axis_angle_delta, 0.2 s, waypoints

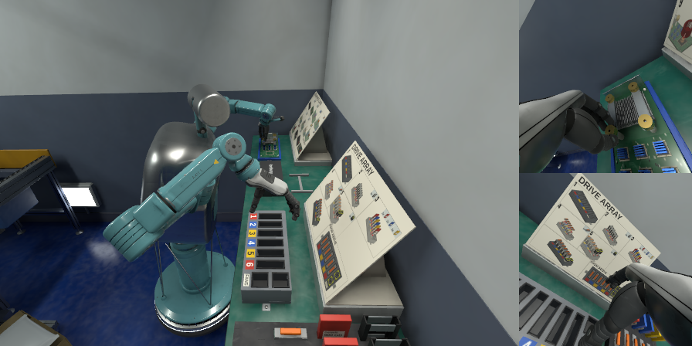R 339 -420 241, 0 0 -100, 94 -35 0, 96, tips 15 -12 123, 21 106 124, 4 106 125. L 478 483 64, 0 0 -100, 21 -98 0, 17, tips 15 -30 125, 24 -62 126, 6 -62 126. Base. Camera 221 -966 701, 13 85 -52, 99 -17 -3

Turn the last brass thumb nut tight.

right position: 0.0 0.0 0.0; rotation: 0.98 0.11 -0.14 0.2; thumb: 0.0 0.0 0.0; index: 0.0 0.0 0.0
left position: 0.0 0.0 -0.1; rotation: 0.00 0.00 -1.00 7.0; gripper: 0.1; thumb: 0.0 -0.3 -0.1; index: 0.0 0.2 0.0; middle: 0.0 0.2 -0.1
base: 0.0 0.0 0.0
